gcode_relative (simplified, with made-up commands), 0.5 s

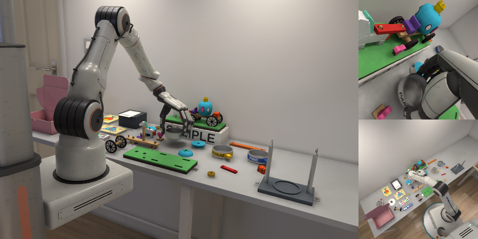R 637 97 66, -13 -9 -99, 56 -83 1, 85, tips 22 12 177, 30 119 178, 6 117 178, -18 112 173, -39 115 155. Base. Camera -429 -768 532, 75 59 -28, 63 -78 5

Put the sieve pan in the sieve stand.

G91 G1 X-10.4 Y-87.8 Z56.0 A-0.4 B-0.3 C9.4 S70.5
